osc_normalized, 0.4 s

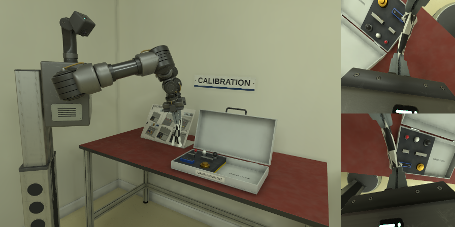R 591 12 265, 27 7 -96, 88 -43 21, 3. L 640 114 265, 12 -24 -96, -89 40 -21, 4. Base. Camera 176 -1204 553, 29 94 -19, 96 -29 3

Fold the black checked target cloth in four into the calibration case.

[0.002, -0.003, -0.001, 0.002, 0.004, 0.003, 1.00, -0.001, -0.003, -0.001, 0.000, 0.000, 0.000, 1.00, 0.362, -0.014, -0.134]
